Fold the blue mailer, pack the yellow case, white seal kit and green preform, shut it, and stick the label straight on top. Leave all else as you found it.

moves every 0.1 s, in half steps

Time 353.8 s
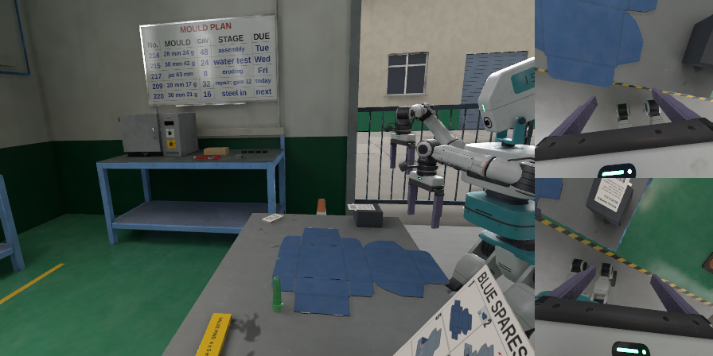C514 R656584604500600500485500599128e706519660 L640611515500600500485500599128e682558454

hold
R500496500 L500496500
R500484500e500484500 L500484500e500484500
R500468500e500466500 L500468500e500468500
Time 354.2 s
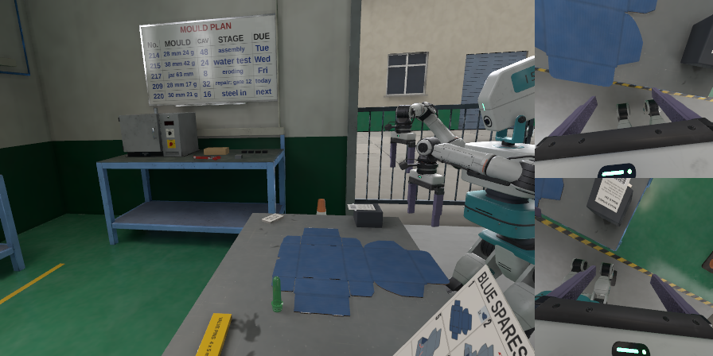C514 R656582604500600500485500599128e706518660 L640608515500600500485500599128e682557454

R500454500e500456500 L500454500e500456500
R500448500e501454498 L500448500e501452503
R500450500e501456498 L500450500e502454501
R500458500e500458500 L500458500e500458500
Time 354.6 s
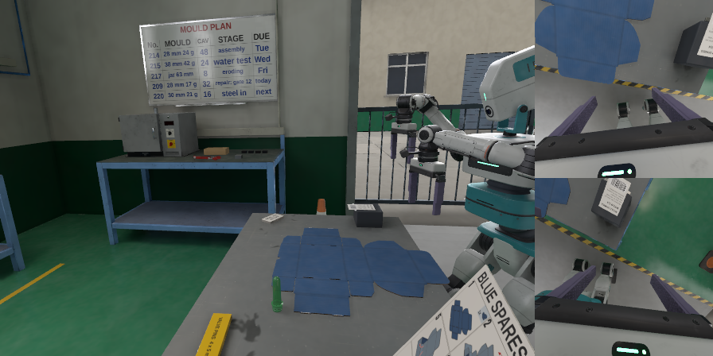C514 R656571604500600500485500599128e706508659 L640598515500600500485500599128e682546455

R500460500e500458500 L500460500e500460500
R500460500e500458500 L500460500e500460500
R500458500e500458500 L500458500e500458500
R500460500e500458500 L500460500e500458500
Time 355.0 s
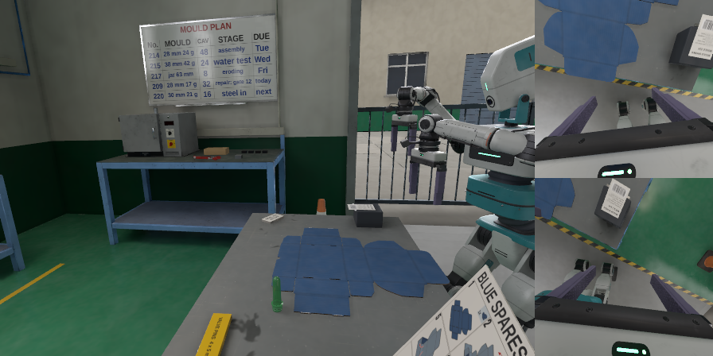C514 R656562604500600500485500599128e707499659 L640589515500600500485500599128e682537455

R500468500e499462502 L500468500e501462498
R500482500e498474503 L500482500e499476497
L500496500
hold
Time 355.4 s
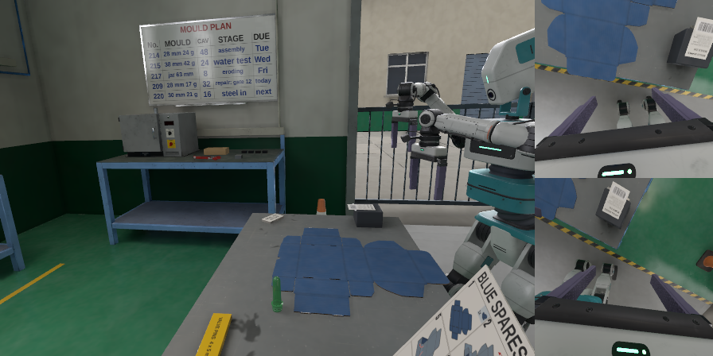C514 R656559604500600500485500599128e706493660 L640586515500600500485500599128e682532454

hold
hold
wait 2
R498500503499502502500
R495498511497504501500
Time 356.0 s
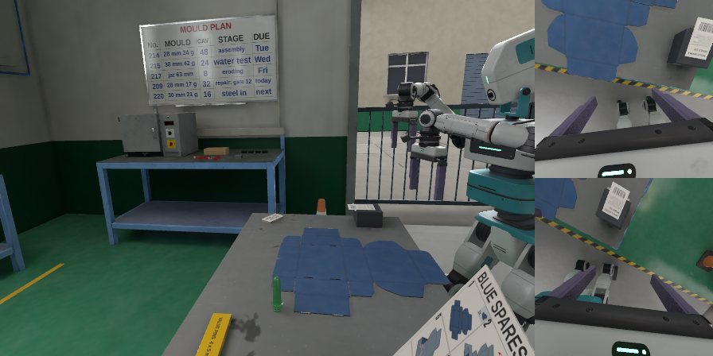C514 R656558604500600500486500599128e706494660 L640586515500600500485500599128e682532454

R495496518496508502500e515506513
R492494523494510506500e525506517
R490494529491512506500e529512522
R488496535489514505500e528518526
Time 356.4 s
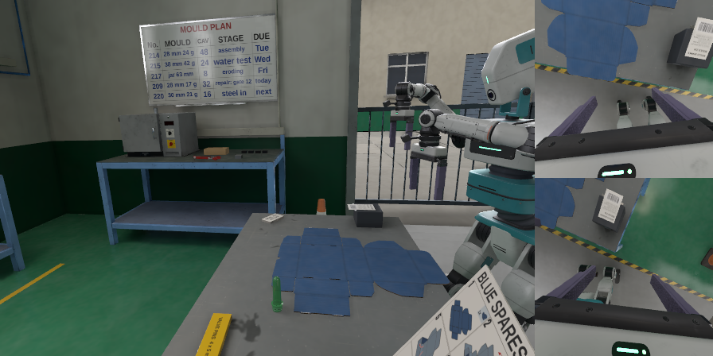C514 R654557609496600495493505600128e711496664 L640586515500600500485500599128e682532454

R488496540488518504500e531522528
R488498543485518504500e535526531
R488500543484518506500e537532535
R488504543481520507500e536540536
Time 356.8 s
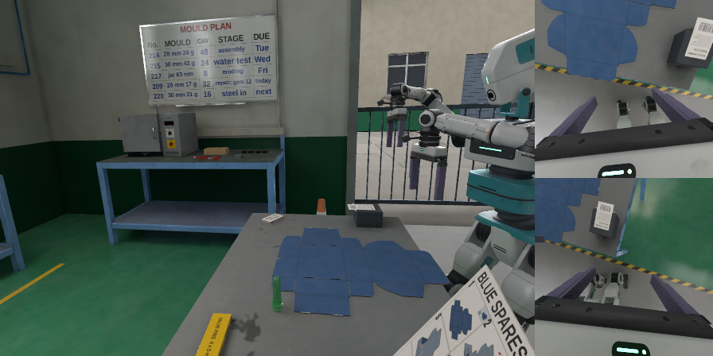C514 R651557618491598484505516598128e718502671 L640585515500600500485500599128e682532454

R486510542479520505500e536546536
R486516539477516506500e531554536
R486522532475514505500e525558534
R485526522476514503500e518564531
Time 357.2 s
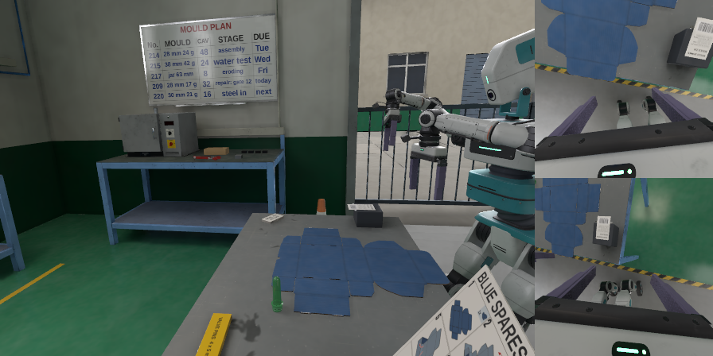C514 R648560626484593468517535592128e725514679 L640585515500600500485500599128e682532454

R484530513474510502500e511566527
R481534499474506502500e502570523
R480536487476504500500e488570518
R476538474476500500500e481568514
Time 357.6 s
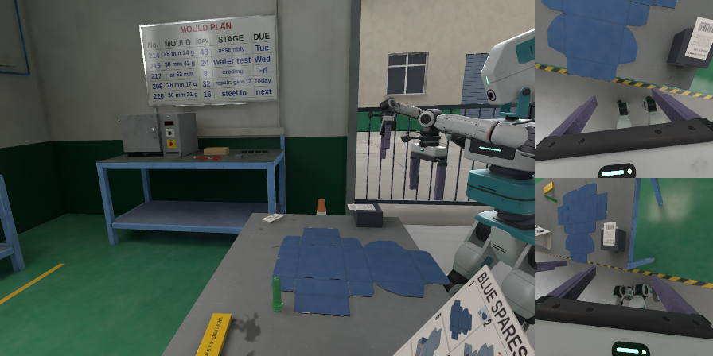C514 R644567627481585451521553582128e725530684 L640585515500600500485500599128e682532454

R475536462476496500500e470568509
R476534450478492500500e461564505
R476530438483490500500e452554499
R478526429486488500500e448546491
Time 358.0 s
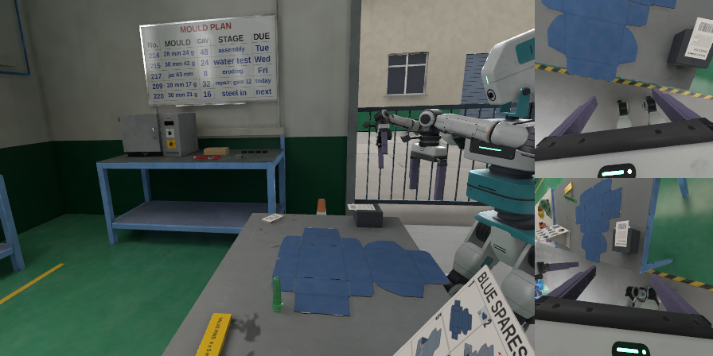C514 R639575616484576436517566574128e717544685 L640586515500600500485500599128e682532454

R481522424488486499500e441538487 Le502498501
R482520423492484502500e440526486
R483514421495482504500e440516481
R489514423501482503500e441506480
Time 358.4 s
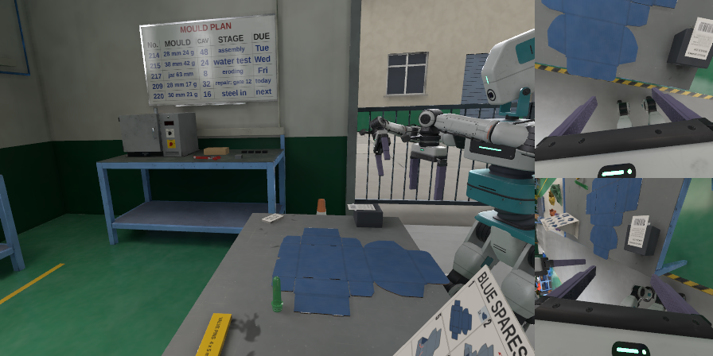C514 R635579599492571430508570571128e704550682 L640585515500600500485500599128e682532454

R495512429502482504500e445498478
R496510435504484505500e450490478
R496510442507486504500e454484476 Le499502502
R497508450507486504500e456480475 Le500500500
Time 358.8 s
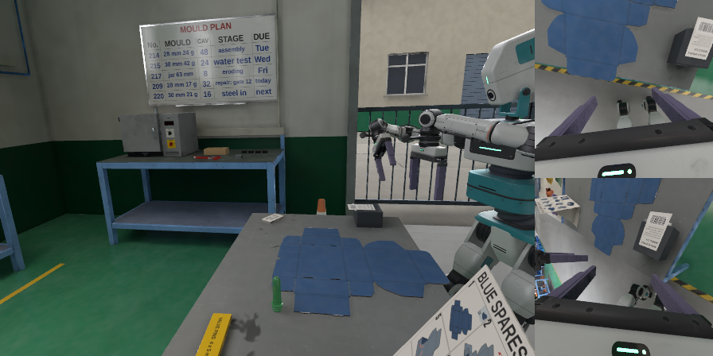C514 R634582584499573432497568573128e692548676 L640586515500600500485500599128e682532454

R497508457507486504500e462478477 Le500500500
R499508466508490506500e470480480
R498506470508492506500e475478480
R500506476508492506500e480480484
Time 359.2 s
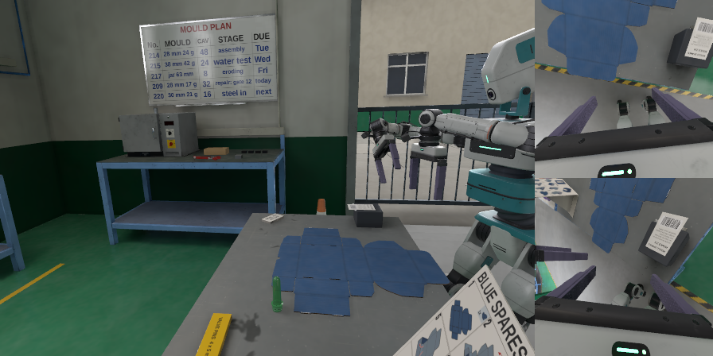C514 R633583576502577437488563577128e685543671 L640585515500600500485500599128e682532454

R498504484507494504500e485484487
R498504489506496502500e490484491
R498504492505496503500e493486493
R499502494503498502500
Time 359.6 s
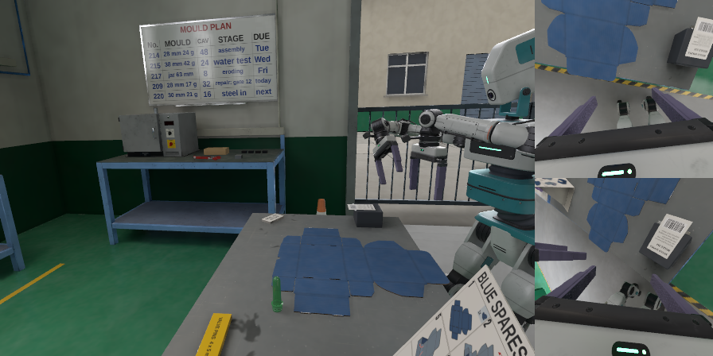C514 R633585573502580440483559579128e682540669 L640586515500600500485500599128e682532454

L500498500
hold
hold
B500500499
B500500495
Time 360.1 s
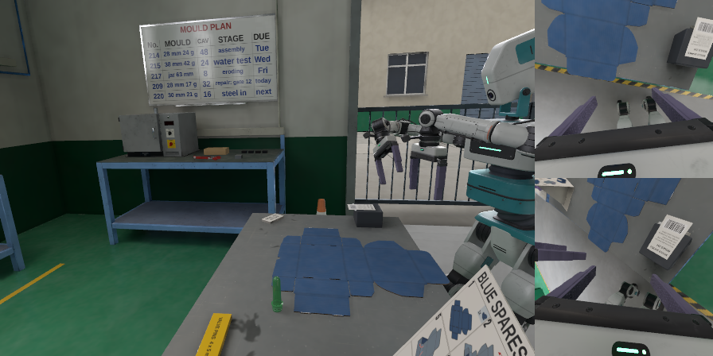C514 R633584573502581441483558579128e682540668 L640585515500600500485500599128e682532454

B500500489
B500500483
B499500477
R502500501 B499500471
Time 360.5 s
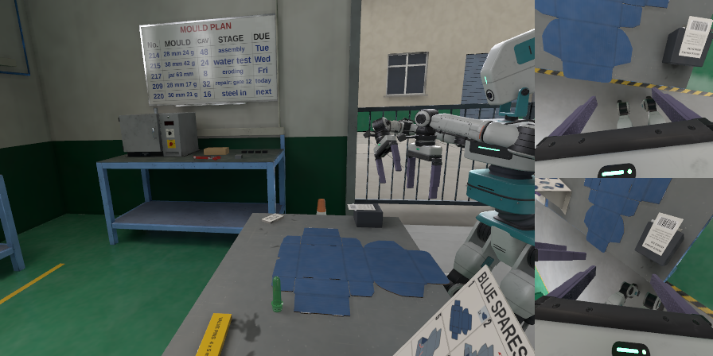C514 R634585579499581441487558580128e688540672 L638585521500600500490500599128e677532458

L501500503 B499500465
B499500460
B499500455
B499500450
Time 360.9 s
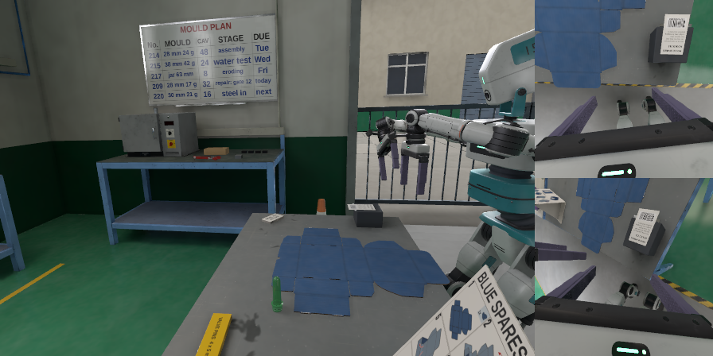C514 R639584593492581441496558581128e703540679 L636586535500600500502500600128e667532468

B499500445
R501500503 B498500440
B498500436
B498500432
